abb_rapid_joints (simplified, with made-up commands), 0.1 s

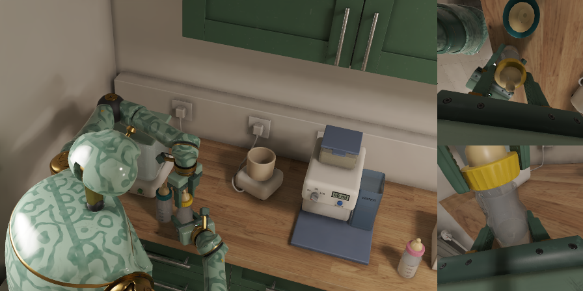R joints 43 0 -70 77 -96 33 -68, 377 244 964, -2 97 -24, 100 2 0, 54. L joints 96 57 -94 125 -124 107 148, 378 235 1051, -1 1 -100, 91 41 -1, 51. Torso joints 389. Camera -145 -893 2249, 38 68 -62, 89 -46 4
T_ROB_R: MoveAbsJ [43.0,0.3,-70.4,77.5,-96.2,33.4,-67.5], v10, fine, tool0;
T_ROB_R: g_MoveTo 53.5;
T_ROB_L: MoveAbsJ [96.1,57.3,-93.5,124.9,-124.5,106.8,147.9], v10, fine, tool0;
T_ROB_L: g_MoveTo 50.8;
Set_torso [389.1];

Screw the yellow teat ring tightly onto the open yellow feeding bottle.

T_ROB_R: MoveAbsJ [43.0,0.4,-70.4,77.5,-96.3,33.3,-67.5], v10, fine, tool0;
T_ROB_R: g_MoveTo 43.2;
T_ROB_L: MoveAbsJ [95.6,56.3,-93.9,124.5,-125.0,106.8,148.4], v40, fine, tool0;
T_ROB_L: g_MoveTo 41.0;
